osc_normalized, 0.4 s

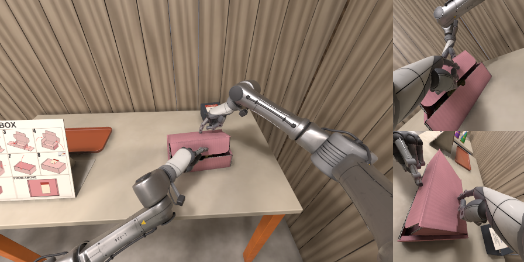R 738 -109 899, 0 -3 -100, 29 96 -3, 0, tips 27 85 102, 32 119 131, 5 43 70, -11 40 64. L 584 -13 869, 51 -35 -78, -64 45 -62, 0, tips 27 -85 102, 32 -118 131, 5 -44 70, -11 -41 63. Base. Head -2 39. Camera 140 -3 1401, 77 -2 -64, -3 -100 0

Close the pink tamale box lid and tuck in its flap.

[-0.018, -0.003, -0.031, 0.000, 0.000, 0.000, 1.00, 0.000, 0.000, 0.000, -0.009, 0.000, 0.002, 0.000, 0.000, 0.000, 0.000, 0.000, 0.000, -0.019, -0.003, -0.112, 0.000, 0.000, 0.000, 1.00, 0.000, 0.000, 0.000, -0.010, 0.000, 0.005, 0.000, 0.000, 0.000, 0.000, 0.000, 0.000, 0.000, 0.000, 0.000, 0.000, 0.000]
